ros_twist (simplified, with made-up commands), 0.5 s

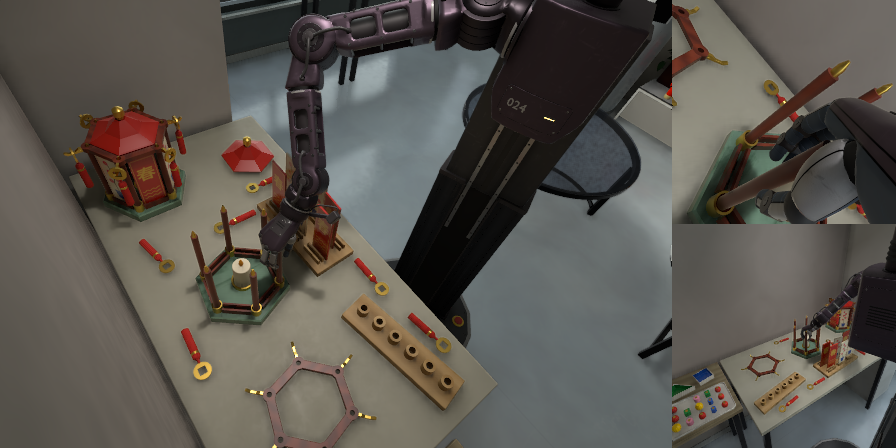R 465 -311 148, 0 0 -100, 99 -15 0, 24, tips 13 21 104, 20 58 105, 5 58 105, -8 34 53, -18 32 50. Base. Camera 853 -21 910, -57 -25 -78, -54 83 12

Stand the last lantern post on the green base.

twist: {linear: {x: -0.001, y: 0.000, z: 0.096}, angular: {x: 0.00, y: 0.00, z: 0.00}}
gripper: {position: 0.024}
thumb: {thumb_x: 0.000, thumb_y: 0.000, thumb_z: 0.000}
index: {index_x: 0.000, index_y: 0.000, index_z: 0.000}
middle: {middle_x: 0.000, middle_y: 0.000, middle_z: 0.000}
ring: {ring_x: 0.000, ring_y: 0.000, ring_z: 0.004}
little: {little_x: 0.000, little_y: 0.000, little_z: 0.000}
cmd_vel: {linear: {x: 0.000, y: 0.000}, angular: {z: 0.000}}
